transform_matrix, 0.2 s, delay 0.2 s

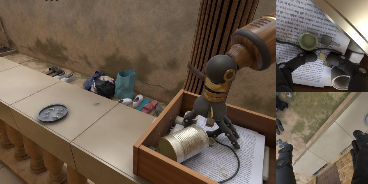R 698 -237 414, 0 0 -100, 0 100 0, 126, tips 0 -75 145, 23 74 147, 0 74 147, -23 74 147. L 211 466 56, 0 0 -100, 80 -60 1, 17, tips 0 18 128, 23 -103 129, 0 -17 130, -23 -103 129. Camera 527 836 483, -21 -82 -53, -97 23 2
right matrix: -1.000 0.000 0.000 0.698 0.000 1.000 0.000 -0.237 0.000 0.000 -1.000 0.414; gripper: 0.126; thumb: 0.000 -0.075 0.145; index: 0.023 0.074 0.147; middle: 0.000 0.074 0.147; ring: -0.023 0.074 0.147
left matrix: 0.603 0.798 0.005 0.211 0.798 -0.603 -0.002 0.466 0.002 0.005 -1.000 0.056; gripper: 0.017; thumb: 0.000 0.018 0.128; index: 0.023 -0.103 0.129; middle: 0.000 -0.017 0.130; ring: -0.023 -0.103 0.129

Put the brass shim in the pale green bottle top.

right matrix: -1.000 0.001 0.000 0.699 0.001 1.000 0.000 -0.237 0.000 0.000 -1.000 0.414
left matrix: 0.602 0.799 0.001 0.210 0.799 -0.602 -0.001 0.467 0.000 0.001 -1.000 0.054; gripper: 0.008; thumb: 0.000 0.015 0.130; index: 0.023 -0.102 0.129; middle: 0.000 -0.012 0.130; ring: -0.023 -0.102 0.129
